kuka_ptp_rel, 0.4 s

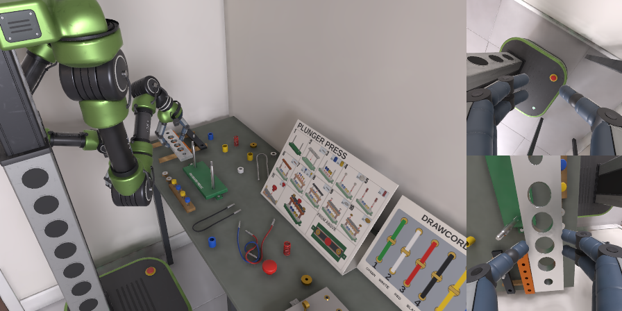R joints -58 2 126 -33 -101 -137, 335 73 944, 0 1 -100, -100 0 0, 40, tips 0 -28 145, 12 29 146, -12 29 146. L joints 0 -51 120 -21 -48 -146, 127 250 706, -24 0 -97, 89 41 -22, 40, tips 0 29 146, 12 -28 147, -12 -28 147. Torso joints 618. Base. Camera -43 -1072 1679, 39 72 -57, 87 -50 -4

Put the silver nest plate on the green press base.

R: PTP_REL {A1 0.83, A2 -0.59, A3 1.60, A4 0.30, A5 -0.49, A6 -1.11}
R: GRIP(25.4)
L: PTP_REL {A1 -0.22, A2 -0.01, A3 0.01, A4 -0.11, A5 -0.08, A6 0.27}
